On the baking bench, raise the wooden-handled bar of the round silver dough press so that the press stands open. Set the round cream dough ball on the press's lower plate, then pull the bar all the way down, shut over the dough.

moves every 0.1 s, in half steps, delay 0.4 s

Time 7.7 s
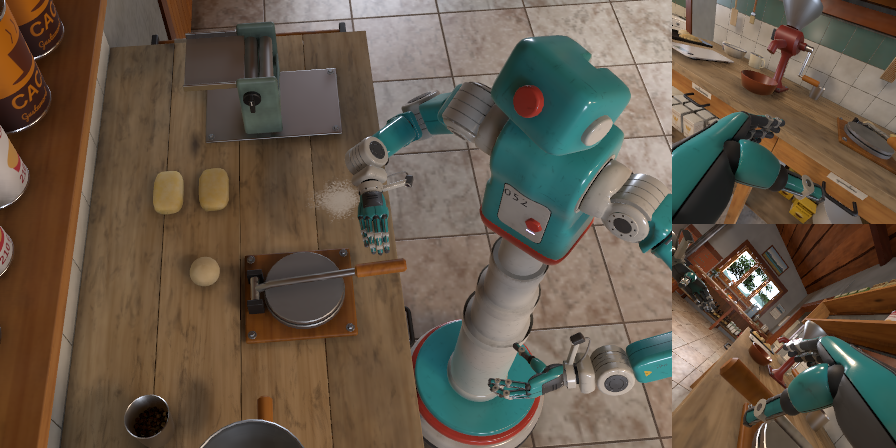C557 R515775418513570430497430429063t510492581i514569582m503570583r492570580l481569568e540779494 L563785366423525559561498579064t510508581i514431582m503430583r492430580l481431568e646754371

hold
R503514492t500505501i500495501m500495500r500495500l500496502
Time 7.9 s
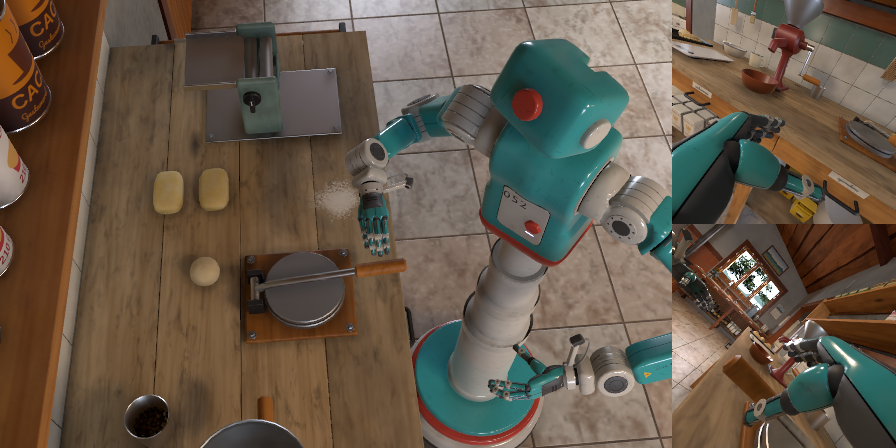C557 R515775418513570430497430429063t510492581i514569582m503570583r492570580l481569568e541780494 L563786365423525559561498579064t510508581i514431582m503430583r492430580l481431568e646754371

R503528480
R504536472t500506500i500494500m500495500r500495500
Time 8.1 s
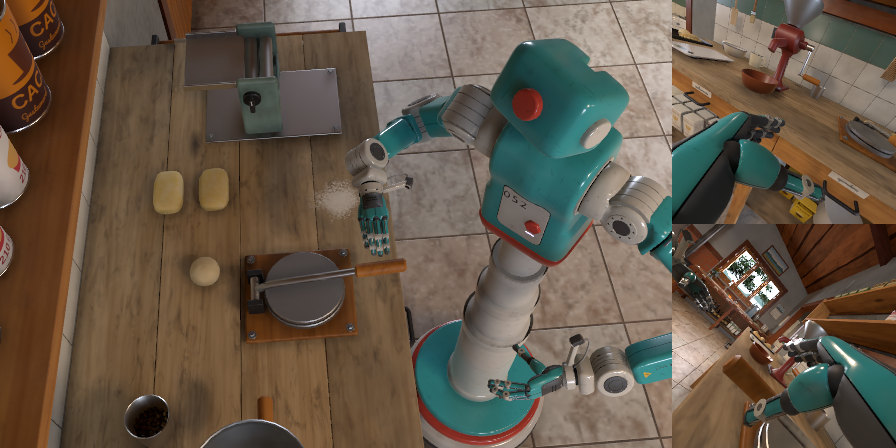C557 R515775418513570430497430429063t510492581i514569582m503570583r492570580l481569568e541780494 L563786366423525559561498579064t510508581i514431582m503430583r492430580l481431568e646755371

R505538470t500505500i500496500m500495500r500495500
R503532476501500503500t500504500i500496500m500495500r500495500l500497501
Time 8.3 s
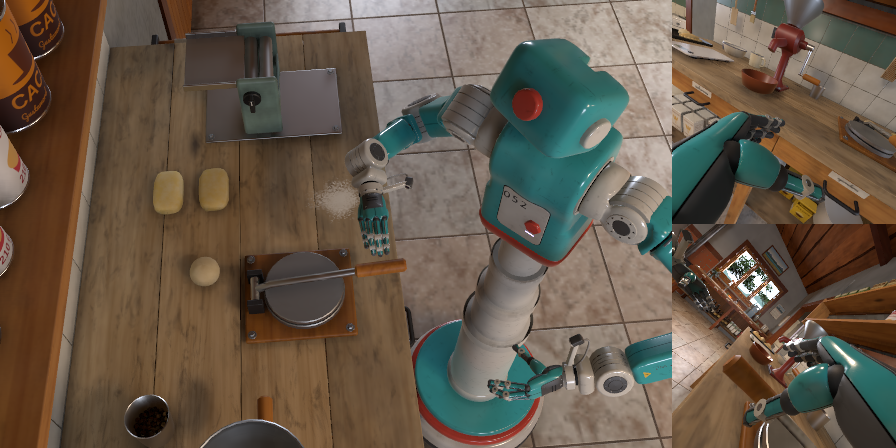C557 R515775418513570430497430429063t510492581i514569582m503570583r492570580l481569568e541780494 L563786366423525559561498579064t510508581i514431582m503430583r492430580l481431568e646755371

R503524483t500505500i500495500m500495500r500495500l500488503
R503512492t500505500m500495500r500495500
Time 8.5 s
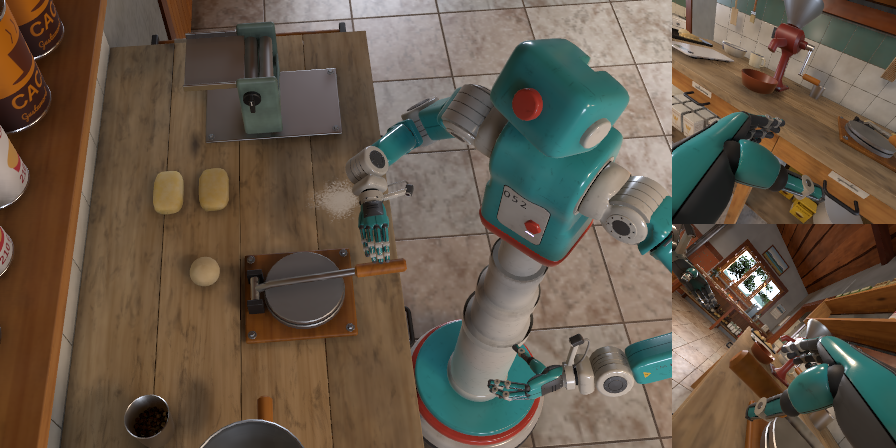C557 R516779415513570430497430429059t510497582i514565583m503566583r492566580l481565569e541781492 L563786366423525559561498579064t510508581i514431582m503430583r492430580l481431568e646755371

Rt500505500i500496500m500495500r500495500l500491501
Rt500505500i500496500m500495500r500495500l500495500
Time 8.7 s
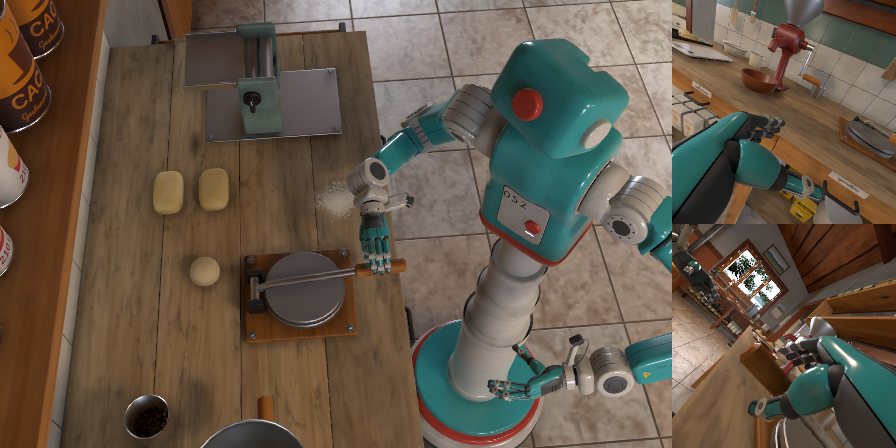C557 R516782412513570430497430429054t510499582i514562583m503564583r492564580l481565570e541783490 L563786366423525559561498579064t510508581i514431582m503430583r492430580l481431568e646755371

Rt500505500i500496500m500495500r500495500l500496500
Rt500504500i500496500m500495500r500495500l500495500
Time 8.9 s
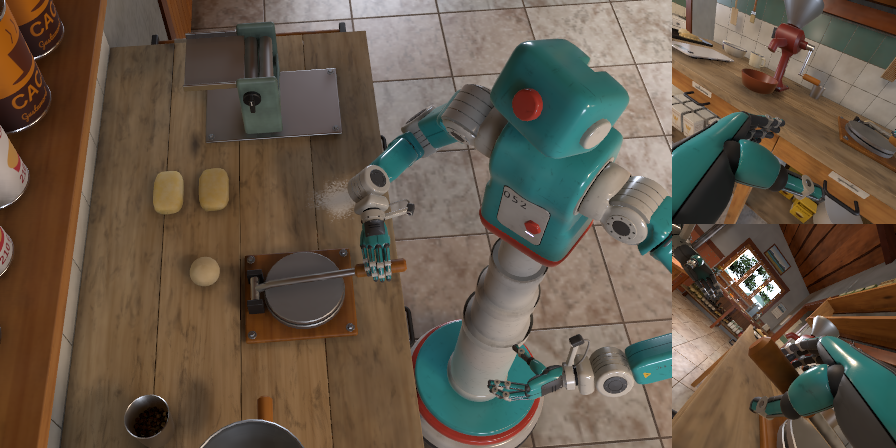C557 R516785410512570430497430429048t510502582i514559583m503560583r492560580l481558572e541784488 L563786365423525559561498579064t510508581i514431582m503430583r492430580l481431568e646755371

Rt500504500i500495500m500495500r500495500l500495500
Rt500504500i500495500m500495500r500495500l500495500
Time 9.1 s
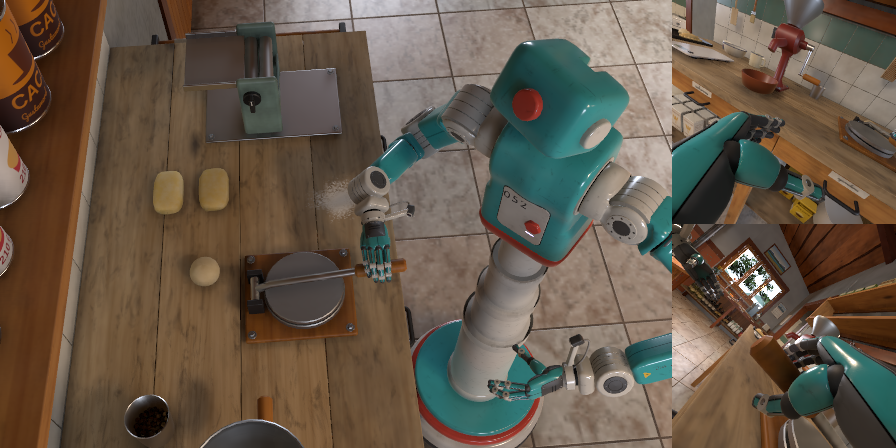C557 R516785409512570430497430429042t510505582i514557583m503557583r492557580l481553572e541784488 L563786366423525559561498579064t510508581i514431582m503430583r492430580l481431568e646755371

Rt500504500i500495500m500495500r500495500l500495500
Rt500504500i500495500m500495500r500495500l501495500
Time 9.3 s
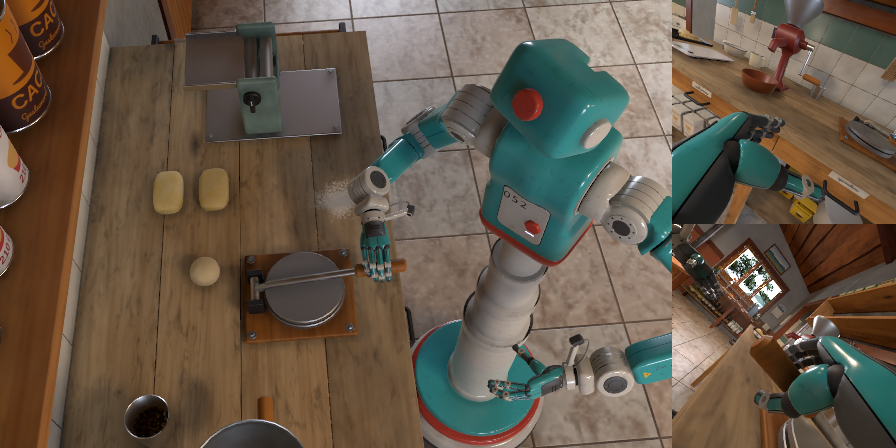C557 R516785410512571430497430429037t510508582i514554583m503554583r492554580l481550572e541784488 L563786366423525559561498579064t510508581i514431582m503430583r492430580l481431568e646755371

Rt500504500i500494500m500495500r500495500l501499500
Rt500505500i500494500m500495500r500495500
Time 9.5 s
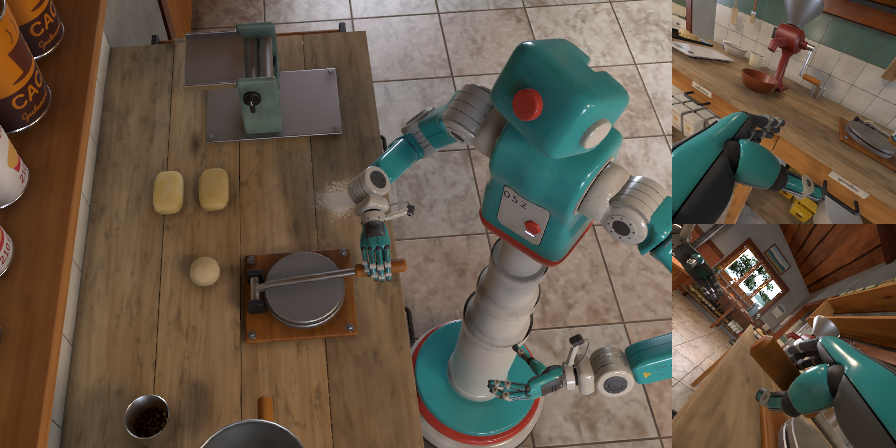C557 R516785410512571430497430429033t510509582i514553583m503552583r492552580l481548572e541784488 L563786366423525559561498579064t510508581i514431582m503430583r492430580l481431568e646755371

Rt500505500i500494500m500495500r500495500
Rt500505500i500494500m500495500r500495500
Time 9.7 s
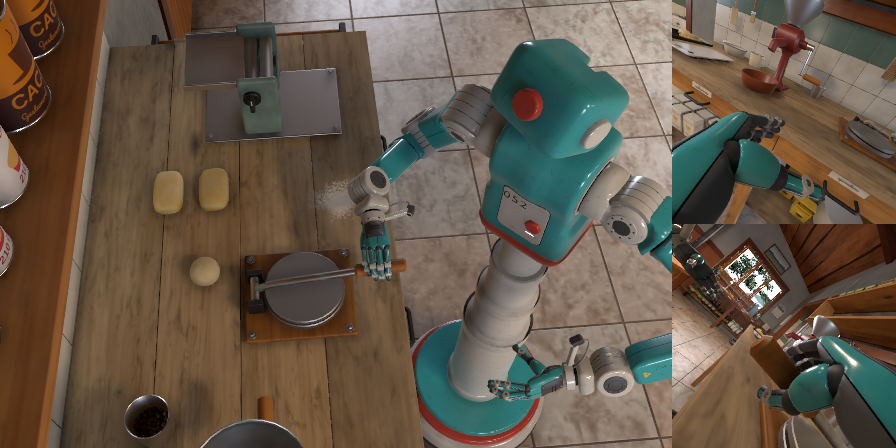C557 R516785410512571430497430429028t510512582i514549583m503549583r492549580l481545572e541784488 L563786366423525559561498579064t510508581i514431582m503430583r492430580l481431568e646755371

R501500503t500505500i500494500m500495500r500495500
Rt500505500i500494500m500495500r500495500
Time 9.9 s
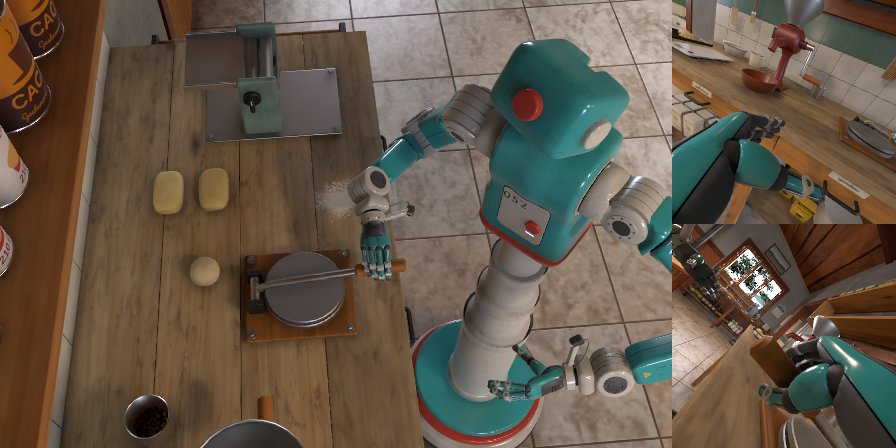C557 R516785409512571430497430429022t510514582i514546583m503546583r492546580l482544572e541784488 L563786365423525559561498579064t510508581i514431582m503430583r492430580l481431568e646755371

R501498503498500499500t500500499i500499500m500495500r500499500
R498492503498500496500i500499499m500495500
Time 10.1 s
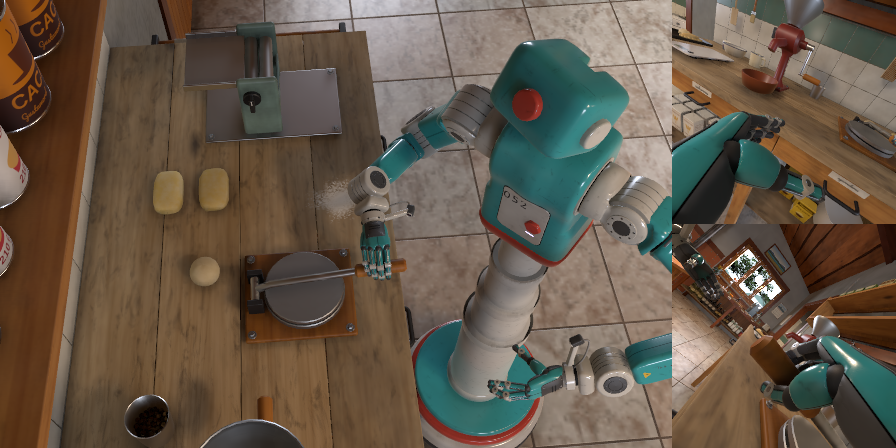C557 R516785409512571430497430429015t510517582i514542583m503542583r492542580l482545572e541784488 L563786365423525559561498579064t510508581i514431582m503430583r492430580l481431568e646755371

R496484502498502492500t500503499i500496498m500498499r500498499
R493472503496502488500t501517495i499490497m500498498r500497499
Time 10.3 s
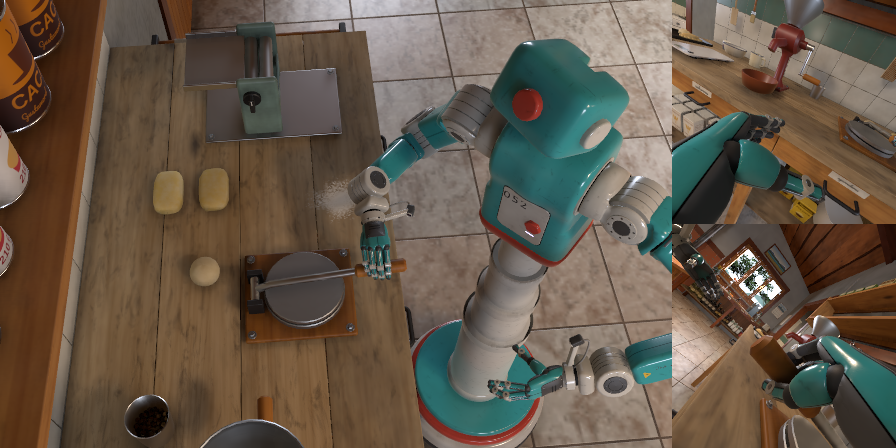C557 R516785409512571430497430429011t510519582i514540584m503539583r492540581l482545572e541784488 L563786365423525559561498579064t510508581i514431582m503430583r492430580l481431568e646755371

R491460504494504482500t503531487i499484494m500496497r500496498l500499500
R485452502493504477500t505537481i499481491m500494496r501496498l500498500
